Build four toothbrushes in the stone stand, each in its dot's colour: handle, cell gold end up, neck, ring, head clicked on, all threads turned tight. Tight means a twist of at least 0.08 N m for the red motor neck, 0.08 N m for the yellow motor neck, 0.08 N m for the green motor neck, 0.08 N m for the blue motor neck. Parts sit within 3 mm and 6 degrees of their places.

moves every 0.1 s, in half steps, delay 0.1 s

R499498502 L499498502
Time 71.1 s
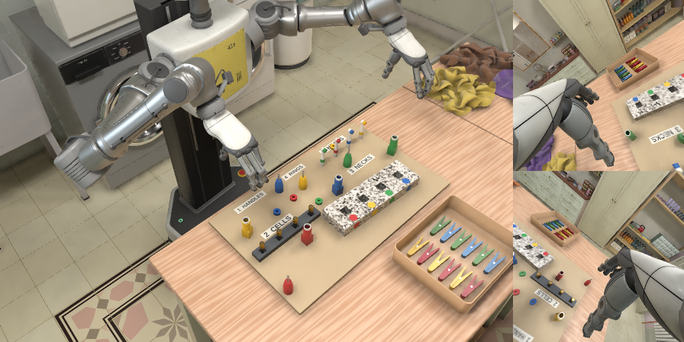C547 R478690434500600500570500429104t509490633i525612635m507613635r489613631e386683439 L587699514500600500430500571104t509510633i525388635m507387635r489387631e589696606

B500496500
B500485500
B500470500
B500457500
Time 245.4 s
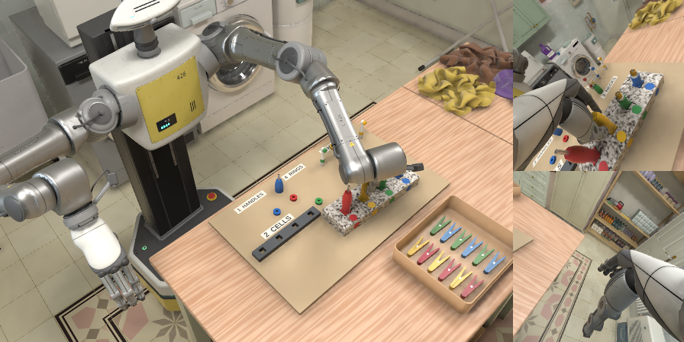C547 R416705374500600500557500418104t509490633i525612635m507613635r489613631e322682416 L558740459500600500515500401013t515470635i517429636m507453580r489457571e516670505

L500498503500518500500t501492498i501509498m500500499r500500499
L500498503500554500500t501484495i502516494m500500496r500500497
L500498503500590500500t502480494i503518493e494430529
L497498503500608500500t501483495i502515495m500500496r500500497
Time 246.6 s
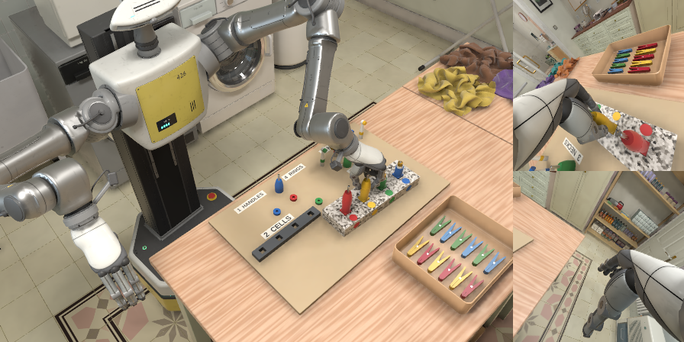C547 R416705374500600500557500418104t509490633i525612635m507613635r489613631e322682416 L557740458500600501400500509010t515468634i516432635m507452571r489455562e531647540

L501498506497612500500t501480494m500499497r500498499e541522592
L501498506497608503500t501480494e533526576
L501498506497602503500t501480494e526526557
L502500507497588503500t501480494
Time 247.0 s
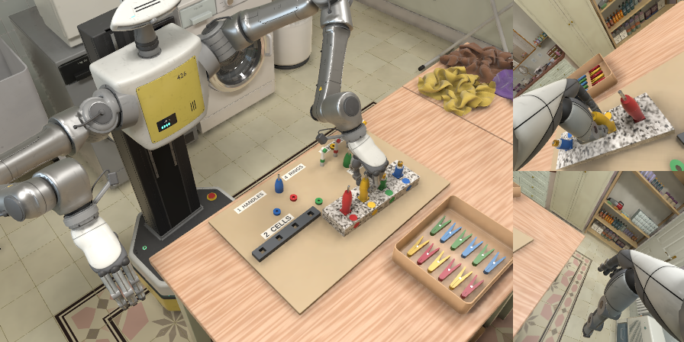C547 R416705375500600500557500418104t509490633i525612635m507613635r489613631e322682416 L557740459500600501436499577010t515468634i516432635m507452568r489453560e540651560

L503498505497574500500t501480494e507510511
L503498503497566500500t501480494e520538511
L502500501499566502500t501480494e539582516
L502500504500576500500t501480494e547618512
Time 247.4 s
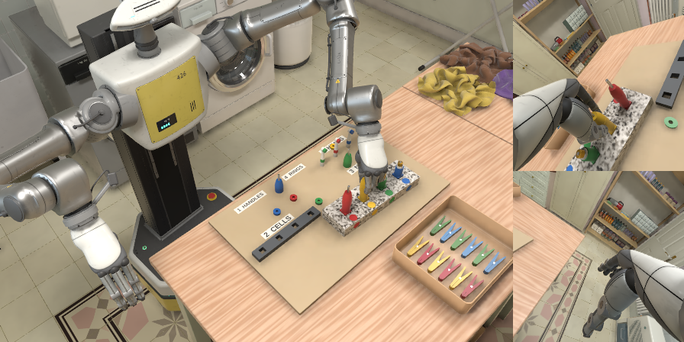C547 R416705374500600500557500418104t509490633i525612635m507613635r489613631e322682416 L557740459500600500488500599011t515468634i516432635m507451567r489453560e543655565

L502498507500584500500t501480494e539622493
L502498507502594501500t501480494
L501498506502604501500t501480494
L499498504502612501500t501480494e489560393
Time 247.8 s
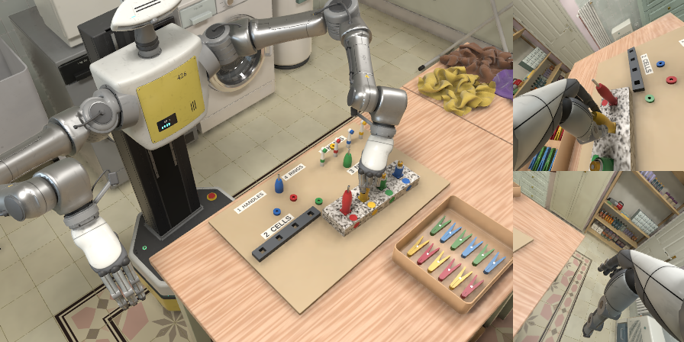C547 R416705375500600500557500418104t509490633i525612635m507613635r489613631e322683416 L557740459501600500545500589010t515468634i516432635m507451567r489453560e550677565

L499498504502616501500t501480494
L499500504502616501500t500481494e452532356
L501500506503616500500t500481494
L499498507503594500500t500481494e431508369
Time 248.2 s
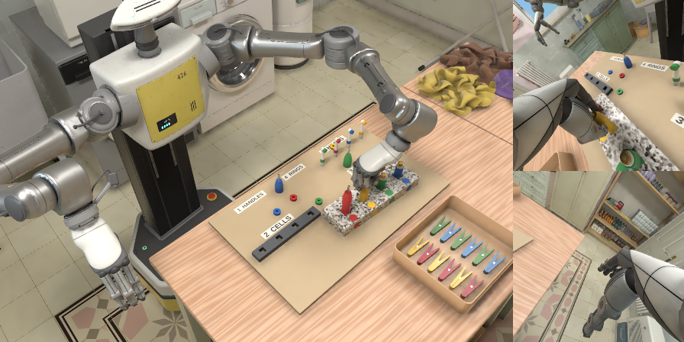C547 R416705374500600500557500418104t509490633i525612635m507613635r489613631e322682417 L557740459500600499595501530010t516468634i516431635m507451567r489453560e546686542

L497498507504558498500t500481494
L499498507503528497500t500481494
Lt500481494
Lt500481494
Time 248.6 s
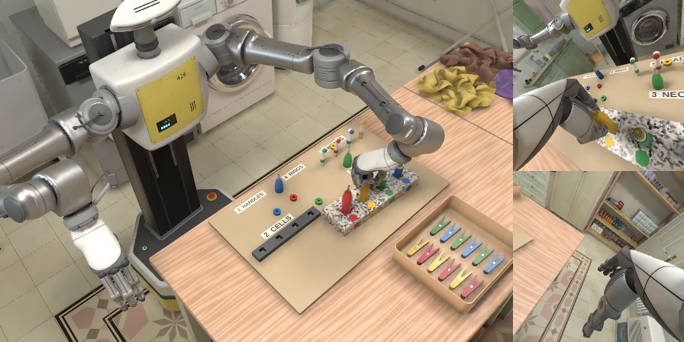C547 R416705374500600500557500418104t509490633i525612635m507613635r489613631e322682417 L557740459499600499599501483010t516468634i516432635m507451567r489453560e538687526

Lt500481494
Lt500482494
Lt500491498i502510498
Lt500501500i500499500
